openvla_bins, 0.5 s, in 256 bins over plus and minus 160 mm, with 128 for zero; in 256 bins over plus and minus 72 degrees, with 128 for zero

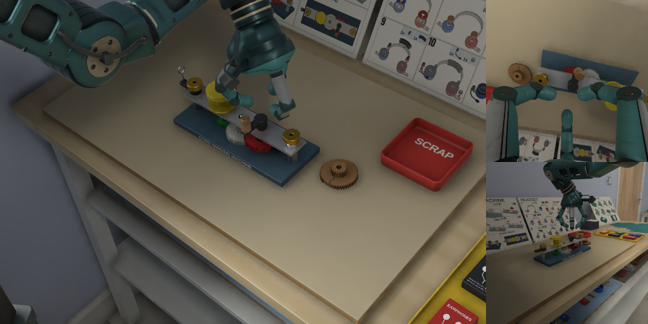R 36 -91 1149, 9 68 72, -51 -59 63, 37, tips 0 -27 136, 23 13 136, -23 13 136. Base. Camera 894, -9 -68 -72

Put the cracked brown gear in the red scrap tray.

168 147 114 125 104 103 65 128 128 128 128 128 128 128 128 128 128 128 128
